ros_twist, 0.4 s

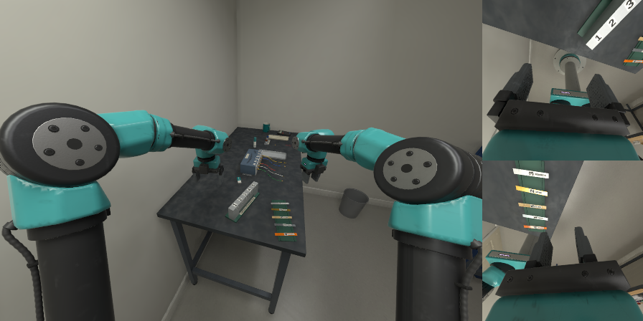R 686 -213 1079, 0 0 -100, 42 -91 0, 40. L 582 227 1106, 0 0 -100, 0 -100 0, 94. Camera 59 13 1525, 85 12 -51, 14 -99 0

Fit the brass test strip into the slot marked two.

right_twist: {linear: {x: -0.003, y: 0.060, z: -0.083}, angular: {x: -0.01, y: 0.00, z: 0.70}}
right_gripper: {position: 0.041}
left_twist: {linear: {x: 0.000, y: 0.000, z: 0.000}, angular: {x: 0.00, y: 0.00, z: 0.00}}
left_gripper: {position: 0.094}
